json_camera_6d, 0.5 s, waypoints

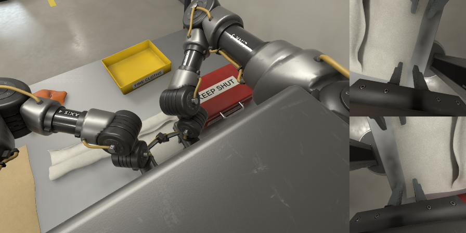R 34 113 639, -8 48 87, -52 -77 38, 27. L -83 173 605, 15 37 92, 52 76 -39, 27. Base. Head -31 61. Camera 642, 0 -48 -87
{"right": {"position": [0.034, 0.113, 0.639], "rotation": [-0.853, 0.418, -0.313, -0.516, -0.768, 0.379], "gripper": 0.027}, "left": {"position": [-0.083, 0.173, 0.605], "rotation": [0.841, -0.536, 0.075, 0.519, 0.761, -0.389], "gripper": 0.027}, "base": [0.000, 0.000, 0.000], "head": [-0.543, 1.065]}

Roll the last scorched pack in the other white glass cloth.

{"right": {"position": [0.032, 0.117, 0.655], "rotation": [-0.853, 0.418, -0.313, -0.516, -0.768, 0.379], "gripper": 0.027}, "left": {"position": [-0.088, 0.174, 0.622], "rotation": [0.841, -0.536, 0.075, 0.520, 0.760, -0.390], "gripper": 0.027}, "base": [0.000, 0.000, 0.000], "head": [-0.543, 1.065]}
